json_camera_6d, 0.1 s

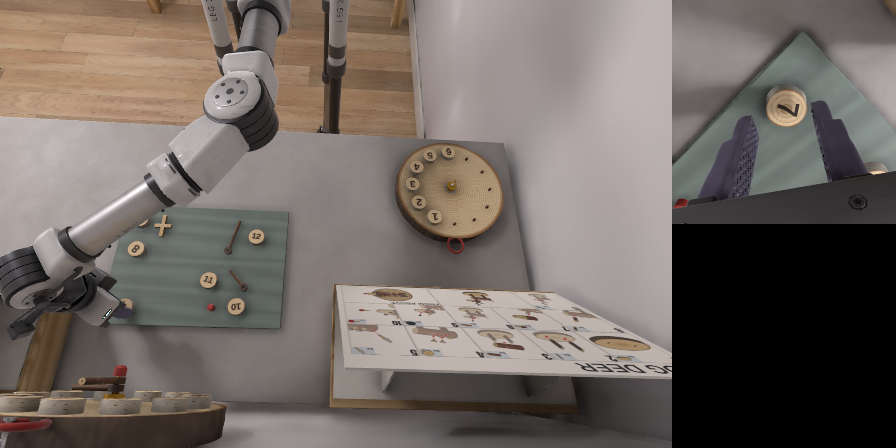R -418 153 697, -5 37 93, -83 -53 16, 41. Base. Camera 1558, 5 -38 -92
{"arm": {"position": [-0.418, 0.153, 0.697], "rotation": [-0.550, 0.765, -0.335, -0.834, -0.527, 0.165], "gripper": 0.041}, "base": [0.000, 0.000, 0.000]}

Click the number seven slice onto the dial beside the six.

{"arm": {"position": [-0.417, 0.155, 0.699], "rotation": [-0.549, 0.764, -0.339, -0.834, -0.526, 0.165], "gripper": 0.041}, "base": [0.000, 0.000, 0.000]}
